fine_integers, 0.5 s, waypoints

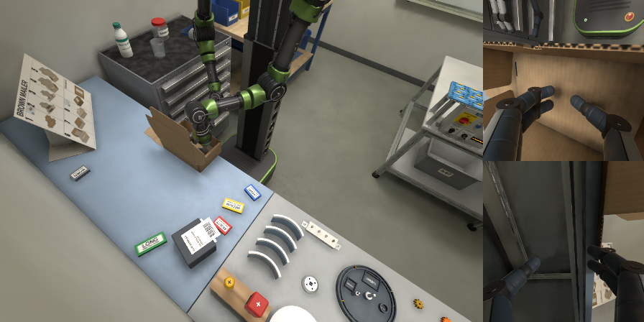R 347 -173 782, 99 -12 -8, 8 -1 100, 69, tips 0 -44 145, 12 42 147, -12 42 147. L 465 4 876, 0 -42 -91, 1 91 -42, 23, tips 0 19 145, 12 -21 146, -12 -21 146. Base. Camera 895 521 1711, -49 -29 -82, -59 80 7
34663,-17274,78193,13274,11756,10877,6899,0,-4365,14535,1152,4242,14670,-1151,4247,14667,46542,406,87587,79,30611,-6790,2263,0,1864,14460,1151,-2090,14648,-1151,-2129,14631,0,0,0

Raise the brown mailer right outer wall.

34735,-17276,78170,13299,11762,10870,6904,0,-4325,14534,1151,4193,14656,-1151,4228,14666,46107,498,86686,129,30668,-6801,3206,0,2876,14668,1151,-2165,14652,-1152,-2117,14624,-27,63,3
